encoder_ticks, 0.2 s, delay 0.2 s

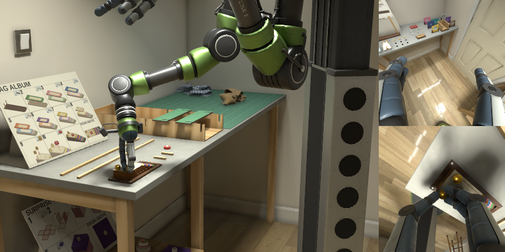R joints -7 10 64 40 -82 76, 484 -99 49, -1 -1 -100, 23 -97 1, 6, tips 0 -12 146, 12 12 146, -12 10 147. L joints 43 3 142 57 -98 82, 489 419 523, 76 31 -57, 38 -92 1, 126, tips 0 75 145, 12 -74 147, -12 -74 147. Torso joints 824. Base. Camera 447 1435 547, -9 -97 -24, -100 10 0
1963,2166,2773,2499,1117,2908,6,0,-12,146,12,12,146,-12,10,147,2536,2078,3661,2693,938,2980,126,0,75,145,12,-74,147,-12,-74,147,824,0,0,2048

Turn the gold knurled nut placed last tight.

1929,2057,2907,2427,1495,3460,0,0,-7,144,12,9,145,-12,8,146,2534,2078,3661,2692,938,2980,126,0,75,145,12,-74,147,-12,-74,147,824,0,0,2048
